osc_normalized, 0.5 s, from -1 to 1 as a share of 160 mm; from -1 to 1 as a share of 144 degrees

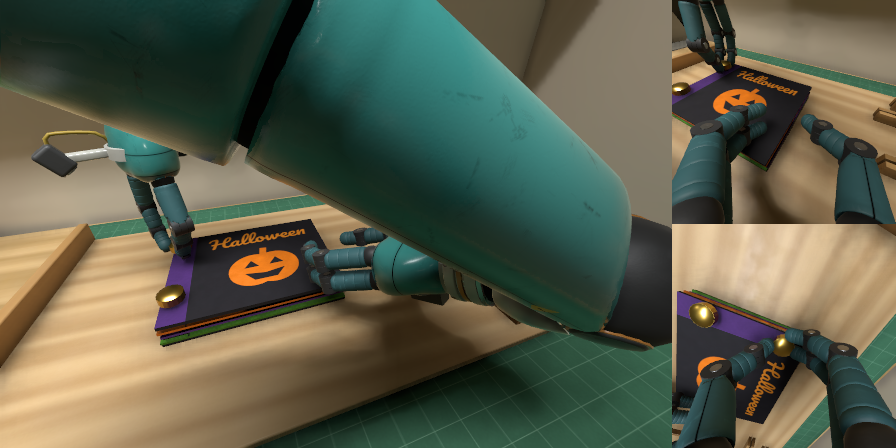R 530 70 55, -1 0 -100, 89 45 -1, 13, tips 0 -19 145, 12 9 145, -12 13 146. L 450 -113 55, 83 43 -36, 45 -89 -1, 38, tips 0 28 146, 12 -27 147, -12 -27 147. Base. Head -19 30. Camera 193 -29 245, 82 -28 -50, -32 -95 0

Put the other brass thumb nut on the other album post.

[0.018, -0.017, -0.002, -0.007, 0.000, -0.415, 1.00, 0.000, 0.000, 0.000, 0.000, 0.000, 0.000, 0.000, 0.000, 0.000, 0.000, 0.000, 0.000, 0.000, 0.000, 0.000, 0.40, 0.000, 0.000, 0.000, 0.000, 0.000, 0.000, 0.000, 0.000, 0.000, 0.000, 0.000, 0.000, 0.000, 0.000]
